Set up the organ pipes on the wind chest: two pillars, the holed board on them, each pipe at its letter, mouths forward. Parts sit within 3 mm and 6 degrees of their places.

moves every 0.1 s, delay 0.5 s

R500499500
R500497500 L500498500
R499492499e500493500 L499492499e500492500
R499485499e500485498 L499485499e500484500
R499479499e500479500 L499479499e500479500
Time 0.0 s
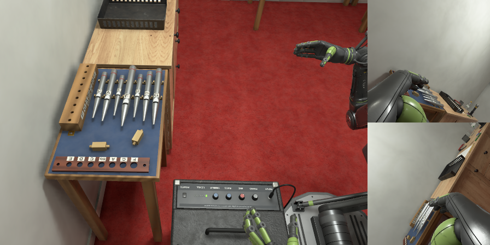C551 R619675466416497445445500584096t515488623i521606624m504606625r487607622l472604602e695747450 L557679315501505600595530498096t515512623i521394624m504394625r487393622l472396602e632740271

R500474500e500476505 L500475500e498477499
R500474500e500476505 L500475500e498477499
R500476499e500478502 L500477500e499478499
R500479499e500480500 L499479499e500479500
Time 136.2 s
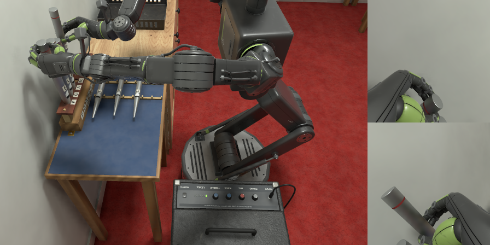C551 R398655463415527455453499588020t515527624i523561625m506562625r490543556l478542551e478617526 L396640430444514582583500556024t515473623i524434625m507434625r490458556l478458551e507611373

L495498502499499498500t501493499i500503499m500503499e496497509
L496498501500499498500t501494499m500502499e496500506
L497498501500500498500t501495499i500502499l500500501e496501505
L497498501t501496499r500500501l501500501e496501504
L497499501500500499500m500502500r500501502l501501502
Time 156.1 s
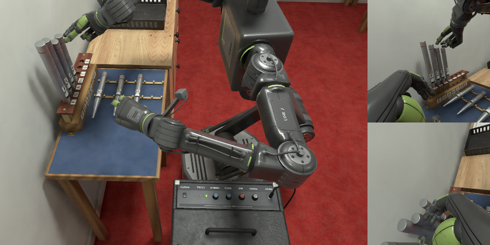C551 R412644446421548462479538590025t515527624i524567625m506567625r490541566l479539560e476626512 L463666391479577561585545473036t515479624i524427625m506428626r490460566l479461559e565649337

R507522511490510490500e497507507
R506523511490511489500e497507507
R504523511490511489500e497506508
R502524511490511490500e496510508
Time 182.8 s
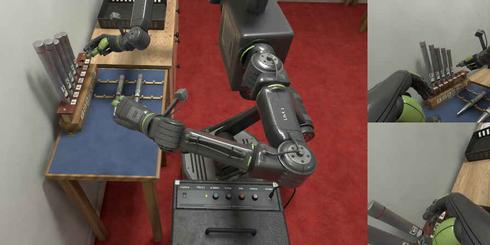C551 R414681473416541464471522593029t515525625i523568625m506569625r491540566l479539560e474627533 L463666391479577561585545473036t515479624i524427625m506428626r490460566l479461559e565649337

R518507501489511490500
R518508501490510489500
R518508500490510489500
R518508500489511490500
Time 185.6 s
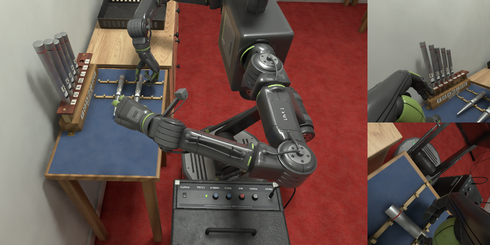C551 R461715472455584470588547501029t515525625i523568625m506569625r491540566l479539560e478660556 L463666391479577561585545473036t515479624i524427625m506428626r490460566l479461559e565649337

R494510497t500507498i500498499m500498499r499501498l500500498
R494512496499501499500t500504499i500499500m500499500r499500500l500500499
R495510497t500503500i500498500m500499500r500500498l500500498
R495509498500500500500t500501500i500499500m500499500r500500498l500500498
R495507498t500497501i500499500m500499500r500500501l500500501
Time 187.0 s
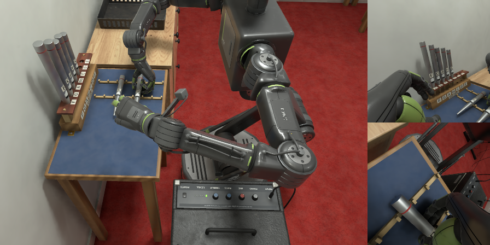C551 R457724470455584469588547500025t515526624i523566625m506567625r490540566l478539559e477665552 L463665392479577561585545473036t515479624i524427625m506428626r490460566l479461559e565649337

Rt502517495i499493498m500493497r500500497l501500497
R501497501t502521493i499490497m499490496
R501487501502500500500r500500497
R500476500505499501500i499490497m499489496r500500497l501500498
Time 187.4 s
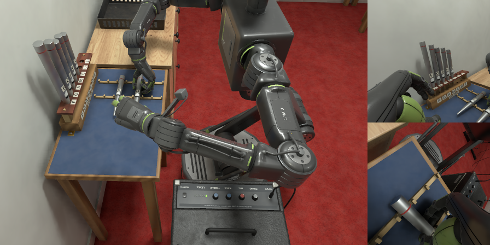C551 R457724470456584469588547500020t515529625i523564625m506564626r490540566l478539559e477665552 L463666391479577561585545473036t515479624i524427625m506428626r490460566l479461559e565649337

R496472500509495502500l501501498
R492474501511491502500r500500497l500501498
R489477502512489503500r500501497l500500498
R488479503513488504500
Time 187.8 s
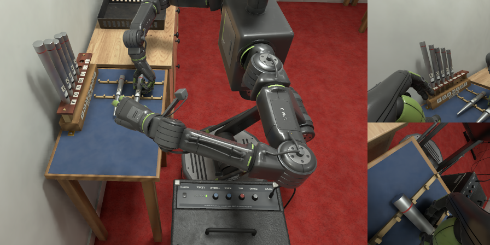C551 R457723470456584470588547501017t515532624i524564625m506564625r490540563l479539557e477665552 L463666391479577561585545473036t515479624i524427625m506428626r490460566l479461559e565649337

R488479504513488504500r500501498l500501498
R489478504513488504500
R489478504513488505500
R488479504512488506500r500501498l500501499e499477482
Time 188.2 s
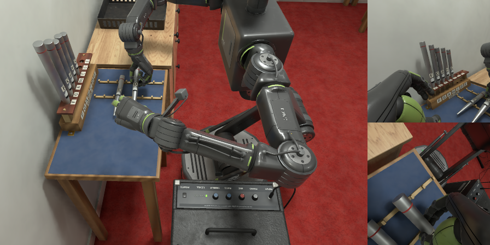C551 R454712470456587477586548516017t515531624i524563625m506563625r490540560l479540554e474657546 L463666391479577561585545473036t515479624i524427625m506428626r490460566l479461559e565649337

R488479504512488507500e501470483
R489479504512487508500e502471483
R489479504511487508500r499502499l500500499e503477487
R489479505510488508500e504477489
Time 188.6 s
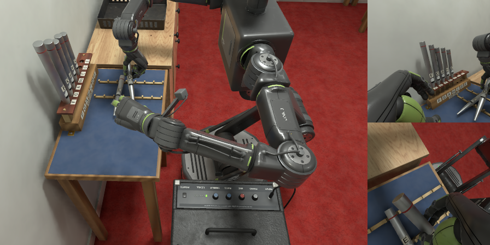C551 R448703472454588487578548541017t515531624i524563625m506563625r490541558l478541552e472649537 L463666391479577561585545473036t515479624i524427625m506428626r490460566l479461559e565649337

R489479505510488510500e506473490
R489480505510488511500e506477493
R489480505509489511500e505483496
R489481505508489512500
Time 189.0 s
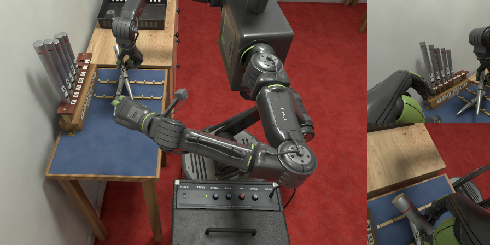C551 R442694473447584493563545563017t515531624i524563625m506563625r490542556l478542551e472637530 L463666391479577561585545473036t515479624i524427625m506428626r490460566l479461559e565649337

R489482505507489513500
R489482506506489514500
R489483506506489514500
R489484505506489514500
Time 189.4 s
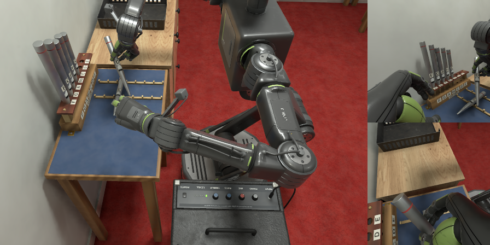C551 R436686475436576494543542580017t515531624i524563625m506563625r490543555l478542551e474627527 L463665391479577561585545473036t515479624i524427625m506428626r490460566l479461559e565649337

R489484505506489513500
R489484506507489512500
R488484506507488512500
R488484506507487512500
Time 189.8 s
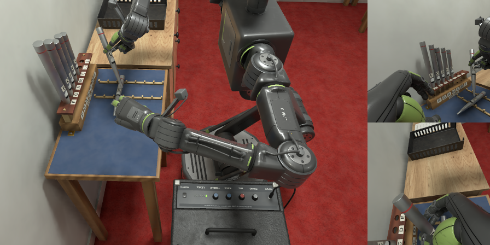C551 R430677477423563490520539590017t515531624i524563625m506563625r490543555l478542551e476621528 L463666391479577561585545473036t515479624i524427625m506428626r490460566l479461559e565649337

R488485507508488511500
R488486507509488510500
R488486506509487510500e503498515
R487487506509487510500
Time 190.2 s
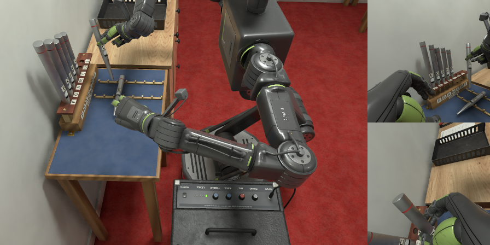C551 R425670478415549481497531595017t515531624i524563625m506563625r490543555l478542551e478617531 L463666391479577561585545473036t515479624i524427625m506428626r490460566l479461559e565649337

R481490506508488509500
R475492504507489508500
R470497502505492506500
R468502500502495504500
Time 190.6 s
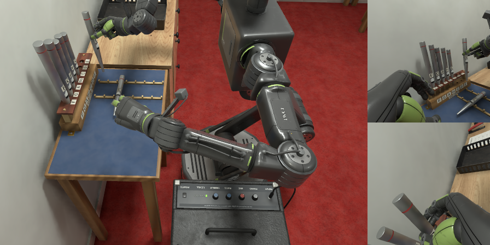C551 R419664480413539470474517595017t515531624i524563625m506563625r490543555l478542551e481613536 L463665391479577561585545473036t515479624i524427625m506428626r490460566l479461559e565649337

R474503499501497502500
R483503499500499501500
R493501500
hold
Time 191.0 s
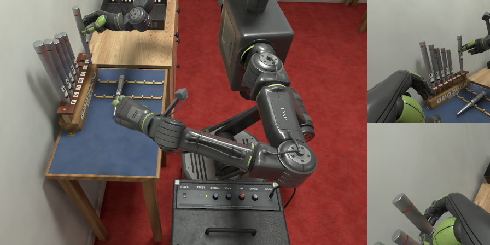C551 R409660481415532458456502590017t515531624i524563625m506563625r490543555l478542551e481613542 L463665392479577561585545473036t515479624i524427625m506428626r490460566l479461559e565649337

R501498501
hold
hold
R501500500502500499500
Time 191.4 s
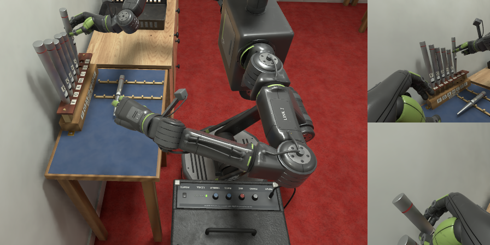C551 R399662480416530455453499588017t515531624i524563625m506563625r490543555l478542551e479617541 L463666391479577561585545473036t515479624i524427625m506428626r490460566l479461559e565649337

R501501498503500498500
R501502499
R502503501
R501506502
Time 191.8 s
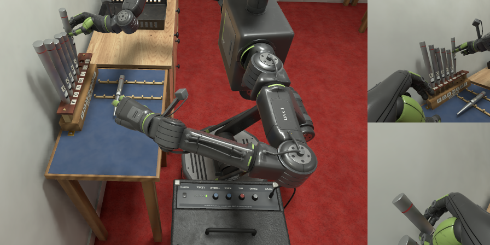C551 R398662480416530456453499588017t515531624i524563625m506563625r490543555l478542551e479618540 L463665391479577561585545473036t515479624i524427625m506428626r490460566l479461559e565649337

R501508502
R501505501500500500500
hold
hold
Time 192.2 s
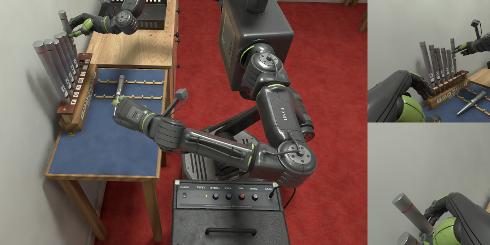C551 R398663479416533456453498588017t515531624i524563625m506563625r490543555l478542551e479617539 L463666391479577561585545473036t515479624i524427625m506428626r490460566l479461559e565649337

hold
R501511501t500519493i498490497e498503495
R501523502
R501527502
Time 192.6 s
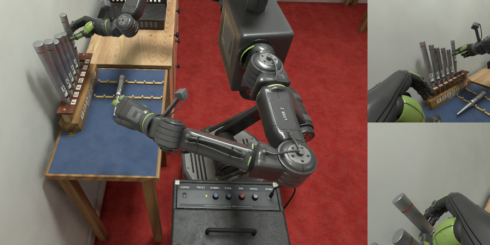C551 R399666479416533457453498588017t515531624i524563625m506563625r490543555l478542551e478619539 L463666391479577561585545473036t515479624i524427625m506428626r490460566l479461559e565649337

R501524502
R501518501501500500500
R501512501
R501505501
hold
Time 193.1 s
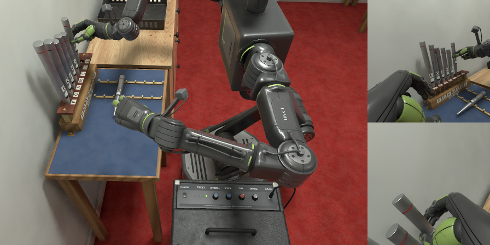C551 R399671479416533456453498588017t514531624i523563625m506563625r490543555l478542551e477621538 L463666391479577561585545473036t515479624i524427625m506428626r490460566l479461559e565649337

hold
hold
R500500501500500499500t502515496i499493498m500492497
R499502500500501498500t501511497i499495498m501494497
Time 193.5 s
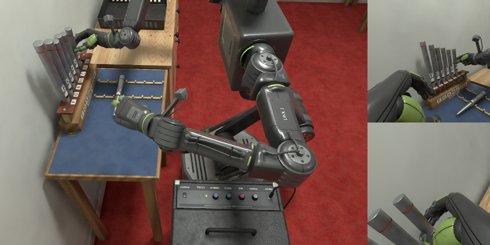C551 R399680479416534457453497588017t514531624i523563625m506563625r490543555l478542551e475626536 L463666391479577561585545473036t515479624i524427625m506428626r490460566l479461559e565649337

R499502500t501509498i500496499m501495498
R500501501500501499500t501507498i500497499
R500501501t500506499m500496499
R501501501t500506499i499498500m500497499r500499501l501500501
Rt500505499r500499502
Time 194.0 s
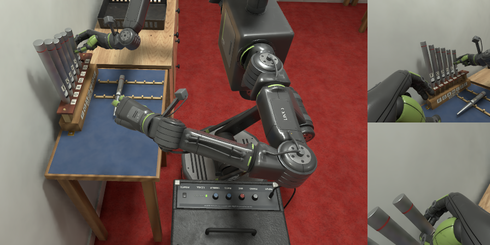C551 R399680479417534457453497588017t514531624i523563625m506563625r490543555l478542551e475627536 L463665391479577561585545473036t515479624i524427625m506428626r490460566l479461559e565649337

Rl501499502
Rt500505499r500500502
Ri500499499m499498499l500499502
Rt500503499r500500501l500500501
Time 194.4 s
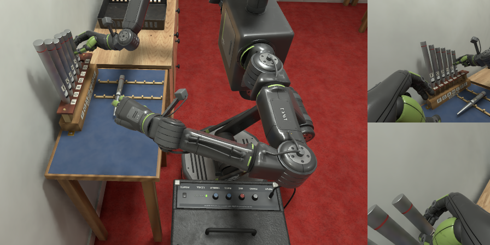C551 R398682479417536458454498589018t515530624i523563625m507563625r490543555l478542551e475627535 L463666391479577561585545473036t515479624i524427625m506428626r490460566l479461559e565649337

Rt500501500i500499500m500499500r500500499l500500499
Rt500499500i500501500m501501500
Rt500497500i500503500m501503500
Rt500497500i500504500m500504500
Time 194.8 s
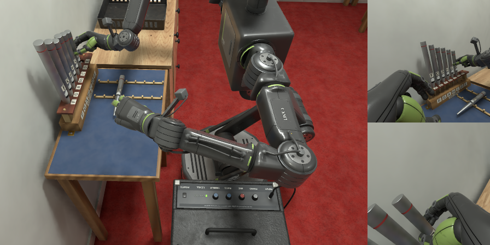C551 R398682479417536458454498589019t515529625i523564625m507563625r490542558l478541553e475628535 L463665391479577561585545473036t515479624i524427625m506428626r490460566l479461559e565649337

Rt500497500m500503500
Rr500499504l500500502
Rl501499505
Rm499500500
R503498502t501500500i501500500r500500502l500500503
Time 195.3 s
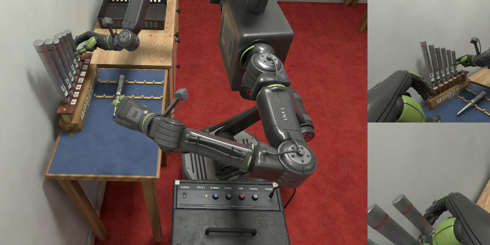C551 R398682479417536458454498589023t515527625i523566625m507566625r490542557l478541552e475628535 L463666391479577561585545473036t515479624i524427625m506428626r490460566l479461559e565649337

R506496504r500500502l500500502
R511492507r500500502
R516490509r500500502
R517493508497503497500r500500502l501500501
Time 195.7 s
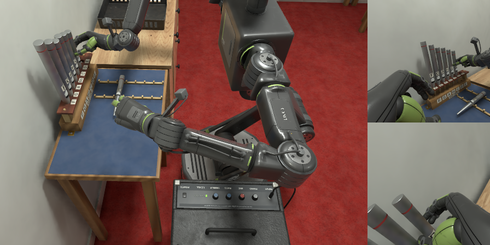C551 R398682479417536458454498589028t514525625i523568625m507568625r490541561l478540555e475628535 L463666391479577561585545473036t515479624i524427625m506428626r490460566l479461559e565649337

R515497504495506494500
R514503499492508492500l500500501
R513507497490510491500r500499501
R512508497490511490500
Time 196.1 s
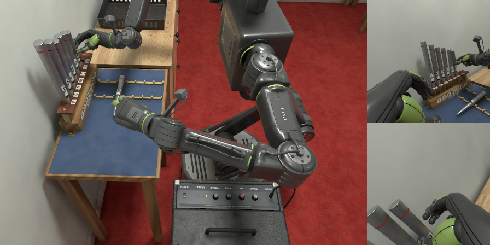C551 R401680481417536458454498589028t515525625i524568625m506568625r490541563l478540558e475626537 L463666391479577561585545473036t515479624i524427625m506428626r490460566l479461559e565649337

R512507497490511490500r500499501
R512507497489511490500
R512507497489511490500
R512507497489511490500e499502496
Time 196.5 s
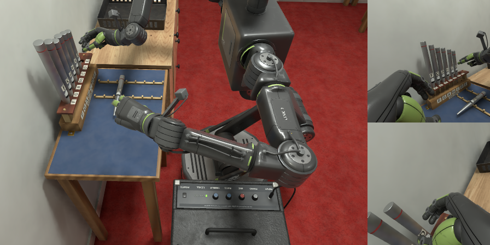C551 R408680482416540463464510593028t515525625i524568625m506568625r490541565l478540559e476624539 L463665391479577561585545473036t515479624i524427625m506428626r490460566l479461559e565649337

R512507498490510490500
R512507498490510490500
R512507497489511489500
R511507497489511489500
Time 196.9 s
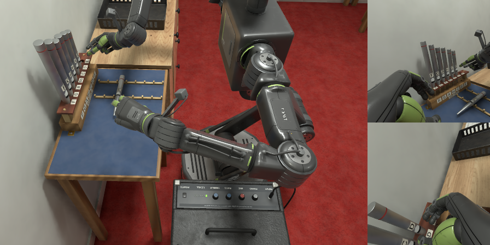C551 R413684480417547470483529594028t515525625i524568625m506568625r490540566l478540559e475627537 L463666391479577561585545473036t515479624i524427625m506428626r490460566l479461559e565649337

R512507498490511490500
R512507498490511490500
R511507498489510490500
R511507498489510490500
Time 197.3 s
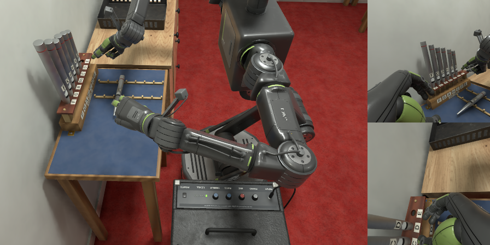C551 R418688479420555476504545589028t515525625i524568625m506568625r490540566l478540559e474628535 L463665391479577561585545473036t515479624i524427625m506428626r490460566l479461559e565649337

R512507498490511490500
R512507498490511490500
R511507498489510490500
R511507498489511490500
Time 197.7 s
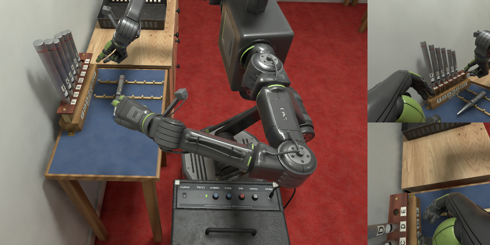C551 R423692478426564479526556578028t515525625i524568625m506568625r490540566l478540559e474632535 L463665391479577561585545473036t515479624i524427625m506428626r490460566l479461559e565649337

R511507499490511490500
R511507498490510490500
R511508498489510490500
R511507499489511490500
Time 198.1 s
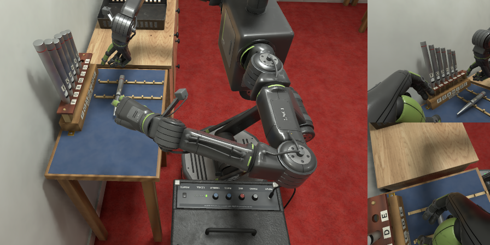C551 R428696476433572480547562563028t515525625i524568625m506568625r490540566l478540559e473635537 L463666391479577561585545473036t515479624i524427625m506428626r490460566l479461559e565649337

R511507499489511490500
R512507498490511490500
R512508499490511490500
R511508499489510490500
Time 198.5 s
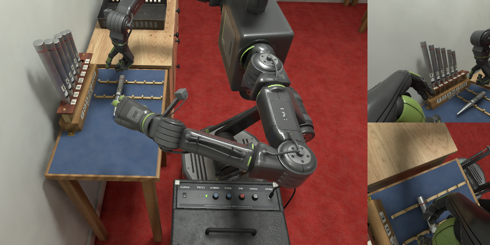C551 R434700475442579478568561541028t515525625i524568625m506568625r490540566l478540559e473641541 L463666391479577561585545473036t515479624i524427625m506428626r490460566l479461559e565649337

R510509499490510491500
R506515499492508493500
R502522500494506495500
R498524501497503497500
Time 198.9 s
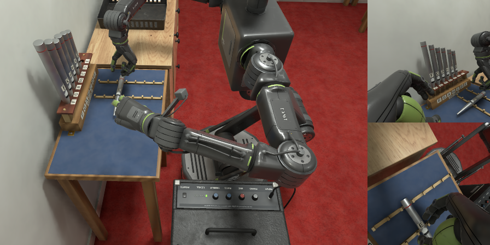C551 R438703474450583476580555522028t515525625i524568625m506568625r490540566l478540559e473645544 L463665392479577561585545473036t515479624i524427625m506428626r490460566l479461559e565649337

R496521501
R498513501
hold
hold
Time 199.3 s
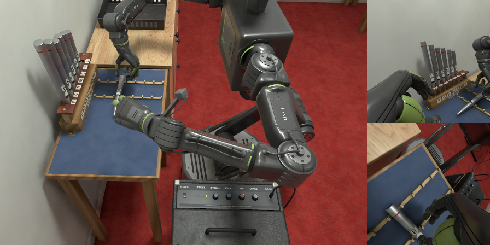C551 R442709473456585471589546503028t515525625i524568625m506568625r490540566l478540559e474651548 L463665392479577561585545473036t515479624i524427625m506428626r490460566l479461559e565649337

hold
R496506498t500502500
R492514496t500506499i500498500m500498499r500500499l501500499
R492517495t500501500i500501500m501500500r500500501l501499500
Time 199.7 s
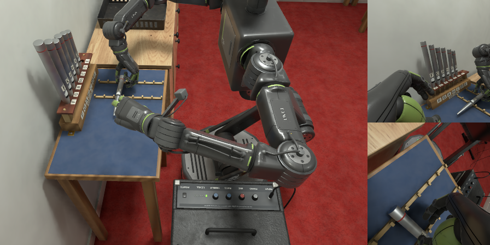C551 R440717472458585470589545501028t515525625i524568625m506568625r490540566l478540559e474657548 L463666391479577561585545473036t515479624i524427625m506428626r490460566l479461559e565649337

R493513496t500504499i500498500m500498500r500500499l501500500
R497507498t500499500i500501500m500501500r500500501l500500501
R500501500t500503500i499498500m500499500r500500499l500500499
Rt500499500r500500501l500500501
hold
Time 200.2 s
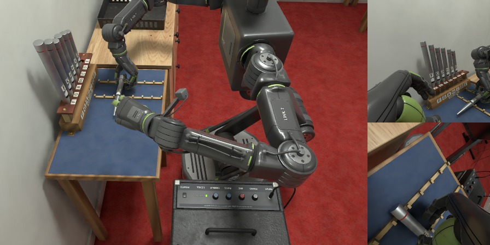C551 R439720472458585470589545501025t515527624i524567625m506567625r490540566l478540559e474658546 L463665391479577560585545473036t515479624i524427625m506428626r490460566l479461559e565649337

Ri501500500l500500501
hold
Rt500504500i501496500m500495500
hold
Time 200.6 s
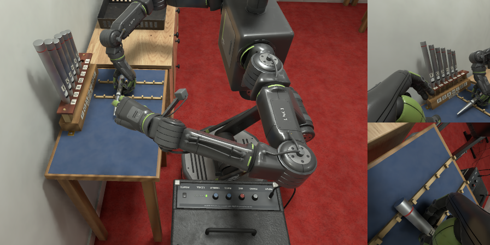C551 R437724470457585470589545501023t515529624i524566625m506567625r490540566l479539559e474660543 L463665392479577561585545473036t515479624i524427625m506428626r490460566l479461559e565649337

Ri500496500m500495500
Ri499499499m500499499r500500499
Rt501512497i499496499m499496498r500500497l500500498
Rt502520493i498492497m499493496l501500497
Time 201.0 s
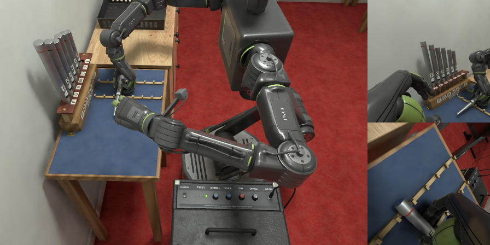C551 R437724470457585470589545501022t515528624i524565625m507566625r490540567l479539560e474660543 L463666391479577561585545473036t515479624i524427625m506428626r490460566l479461559e565649337

R501497501t502521492i498491497m499491496r500500497
R501487500502500501500t502520493i498489497m500490496r500500497l501501497
R500476500505500502500r500500497
R500475501507499506500r500500497l500500498
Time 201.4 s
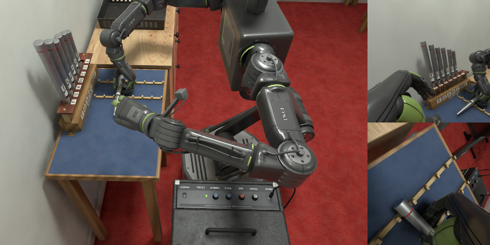C551 R437724470457585470589545501019t515529625i524563625m507562625r490540567l479539560e474660543 L463666391479577561585545473036t515479624i524427625m506428626r490460566l479461559e565649337

R499479503509497510500r500500497l500500498
R498483504510496513500
R497485504510496515500t501519493r500501497l500501498
R497486504510496515500
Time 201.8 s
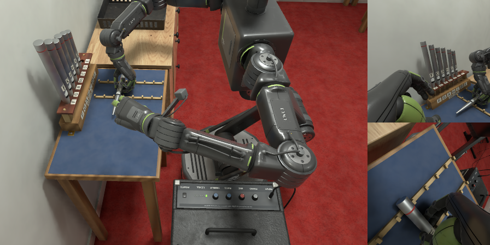C551 R437722470457586471589545502016t516532624i523563625m506563625r490540563l479539557e473659543 L463666392479577561585545473036t515479624i524427625m506428626r490460566l479461559e565649337

R497485505510496515500
R497484506511495514500r500501499l500501498
R497483506511494513500
R496482505511494513500e501480492
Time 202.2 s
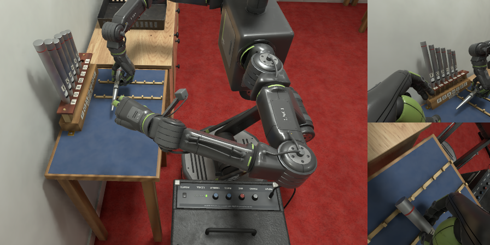C551 R435713471446582480582556511016t516532624i523563625m507563625r490540559l479540554e472651541 L463666391479577561585545473036t515479624i524427625m506428626r490460566l479461559e565649337

R496482506512494512500r499501499
R495481507513493512500
R495481507513492511500
R495481508513492511500
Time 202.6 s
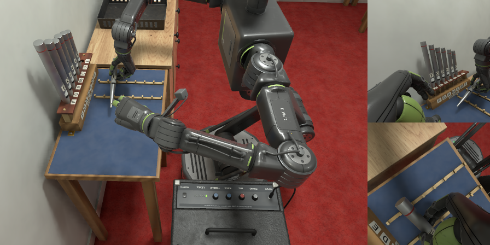C551 R433706473430570488566570527016t515532624i523562625m507563625r490541557l478541552e472644539 L463666391479577561585545473036t515479624i524427625m506428626r490460566l479461559e565649337

R495481508513492511500
R494481508513492510500
R494481508512491510500
R494480508512491510500
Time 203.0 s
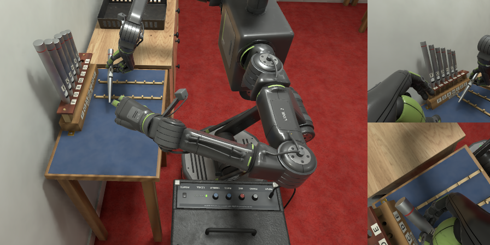C551 R430698476419558492548574546016t515532624i523562625m507563625r490542556l478542551e473636536 L463666391479577561585545473036t515479624i524427625m506428626r490460566l479461559e565649337

R494481509513491509500
R494481509513490508500
R493481509513490509500
R493481509513490509500
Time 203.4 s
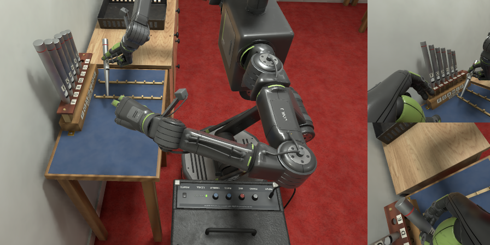C551 R427690479412546491530569566016t515532624i523562625m507563625r490542556l478542551e474630534 L463665391479577561585545473036t515479624i524427625m506428626r490460566l479461559e565649337

R493482509513490507500
R493482509514490507500
R493482509514489507500
R493482509513489505500
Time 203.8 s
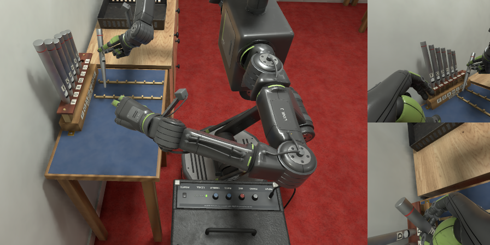C551 R423681482408536485509558581016t515532624i523562625m507563625r490542556l478542551e476624534 L463666391479577561585545473036t515479624i524427625m506428626r490460566l479461559e565649337

R492482509513489505500e509484509
R492483509514489505500
R492484509514489504500
R487486508513489503500
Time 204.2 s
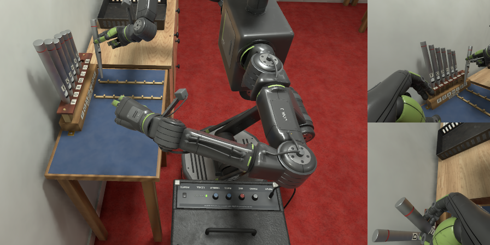C551 R420673485407529477490540591016t515532624i523562625m507563625r490542556l478542551e478618537 L463665392479577561585545473036t515479624i524427625m506428626r490460566l479461559e565649337

R480488507512490503500
R473495505508493503500
R469501502504496502500
R474503499502498501500
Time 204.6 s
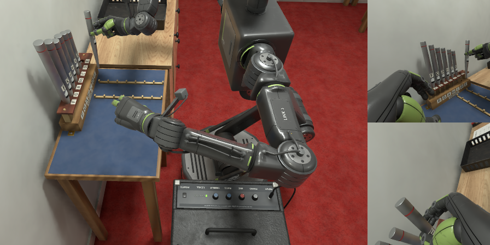C551 R416666488410528467471519594016t515532624i523562625m507563625r490542556l478542551e482612541 L463665392479577561585545473036t515479624i524427625m506428626r490460566l479461559e565649337

R483502498e493514501
R493501500e495512504
R499500502
hold
